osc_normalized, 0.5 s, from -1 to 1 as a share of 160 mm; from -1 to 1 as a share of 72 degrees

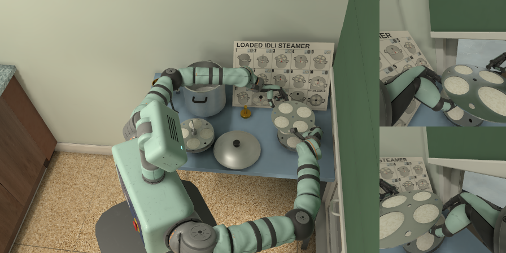R 649 67 150, 0 71 -71, 100 2 2, 28, tips 13 12 105, 13 68 105, 5 37 62. L 643 231 151, 6 -70 -71, -100 -6 -2, 28, tips 14 -11 104, 13 -68 106, 5 -36 62. Base. Camera -10 -649 1412, 17 60 -78, 90 -41 -12

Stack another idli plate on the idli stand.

[-0.468, 0.009, 0.151, 0.000, 0.002, 0.082, 0.30, -0.007, 0.001, 0.001, 0.000, -0.007, -0.001, 0.000, 0.000, 0.000, -0.572, -0.003, 0.154, -0.002, -0.003, 0.086, 0.33, -0.010, 0.002, -0.001, 0.000, 0.000, 0.000, 0.000, 0.000, 0.000, 0.000, 0.000, 0.000]
